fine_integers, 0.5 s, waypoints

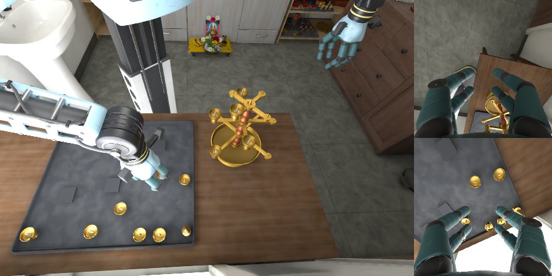R 398 -296 186, 0 1 -100, 94 33 0, 43, tips 19 -30 131, 19 30 131, -19 30 131, -19 -30 131. L 502 379 299, 0 0 -100, 88 -47 0, 32, tips 19 24 131, 19 -24 131, -19 -24 131, -19 24 131. Base. Camera 622 -321 686, -36 39 -85, 68 74 5
39800,-29624,18563,-18190,-25566,-67,4290,1906,-2957,13088,1857,2953,13078,-1857,2969,13107,-1857,-2970,13103,50210,37885,29932,26876,16175,1,3197,1881,2416,13127,1857,-2401,13070,-1857,-2448,13078,-1857,2415,13098,0,0,0

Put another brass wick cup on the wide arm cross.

36080,-41867,6930,-21220,-23207,3,4309,1907,-2956,13091,1857,3011,13070,-1857,2949,13105,-1857,-2983,13101,50215,37861,29931,26885,16180,-6,3208,1883,2417,13124,1857,-2488,13059,-1857,-2438,13074,-1857,2471,13094,5,0,-3
